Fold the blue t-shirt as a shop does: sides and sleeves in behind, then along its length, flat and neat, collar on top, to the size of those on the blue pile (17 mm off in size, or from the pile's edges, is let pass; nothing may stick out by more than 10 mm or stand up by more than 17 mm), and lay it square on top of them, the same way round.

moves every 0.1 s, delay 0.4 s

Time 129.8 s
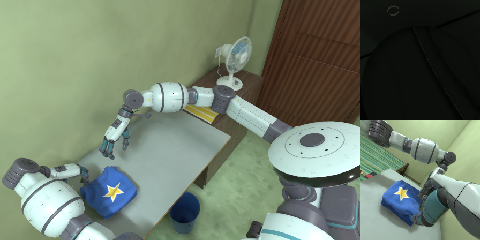C543 R427698407489598486438483423056t521520653i530596655m506596654e551669466 L386714370500600500437500422046t522475653i530409654m506409654e456684297

L500506500
L500506500
L500506500
L501505500
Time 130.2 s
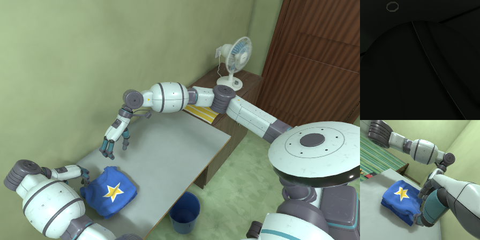C543 R427698407489598486438483423056t521520653i530596655m506596654e551669466 L386717370500600500437500422046t522475653i530409654m506409654e456686297

L501505500
L500506500
L500506500
L500506500
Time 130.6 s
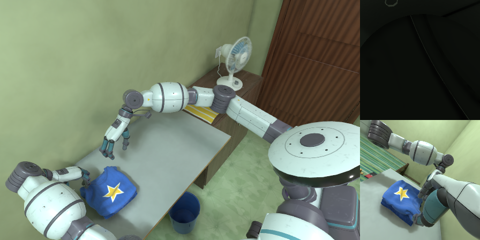C543 R427698407489598486438483423056t521520653i530596655m506596654e551669466 L386719370500600500437500422046t522475653i530409654m506409654e456687296

L500506500
L500506500
L500505500
L500505500
